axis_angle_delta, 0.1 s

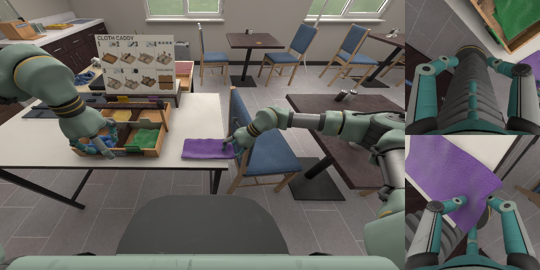R 484 -122 4, 0 51 -86, -1 -86 -51, 26, tips 0 -21 147, 18 10 147, -18 10 147. L 363 308 184, 0 0 -100, 96 -27 0, 61, tips 0 38 146, 33 -19 146, -33 -19 146. Base. Head 0 48. Camera 104 1 537, 67 0 -75, 0 -100 0

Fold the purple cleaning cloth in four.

right position: 0.0 -0.1 0.4; gripper: 0.0; thumb: 0.0 1.5 -0.7; index: -1.9 -1.1 -1.1; middle: 1.9 -1.1 -1.1
left position: 0.0 0.0 0.0; gripper: 6.1; thumb: 0.0 0.1 0.0; index: 0.0 0.0 0.0; middle: 0.0 0.0 0.0
